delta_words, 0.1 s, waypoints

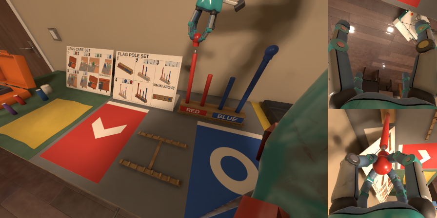R 128 48 495, -17 97 18, -93 -10 -34, 28, tips 0 -21 122, 20 0 122, 0 20 122, -21 0 123. L -444 -38 72, 0 100 0, 74 0 67, 126, tips 0 73 123, 73 0 123, 0 -73 123, -73 0 123. Base. Head -42 39. Camera 1234, 0 63 78, 100 0 0

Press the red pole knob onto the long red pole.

R right 2 down 11 tipaway 0 close 15t500520489i471500482m500469481r530500481 L right 1 tipaway 0 B500500500 E502500
